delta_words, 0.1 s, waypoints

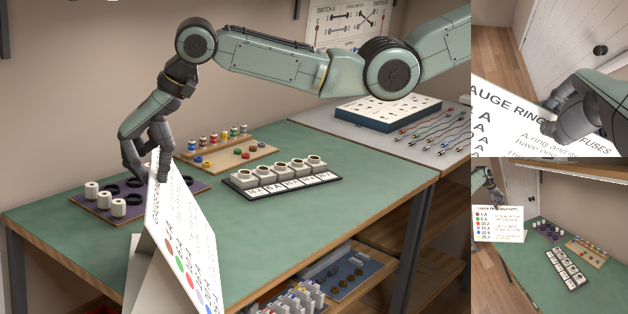R -112 473 1022, 25 97 -2, -97 26 5, 1, tips 18 45 148, 33 63 150, 11 66 150, -13 52 68. Base. Camera 723, 3 38 92, 100 -8 0

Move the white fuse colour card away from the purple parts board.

R up 1 tipaway 0 open 25t501488500i499518499m499514500r500499506 B499500500
